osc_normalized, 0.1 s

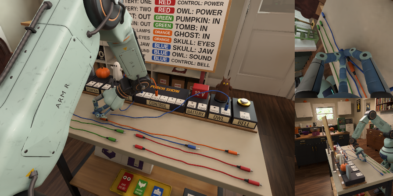R 415 183 29, -22 71 -67, 19 -64 -74, 1, tips 0 -6 141, 10 1 143, -10 2 143. Base. Camera -41 -224 491, 77 30 -56, 36 -93 0

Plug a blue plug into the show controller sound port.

[0.010, -0.042, 0.093, -0.046, -0.097, 0.080, 1.00, 0.000, 0.000, 0.000, 0.000, 0.000, 0.000, 0.000, 0.000, 0.000, 0.000, 0.000, 0.000]
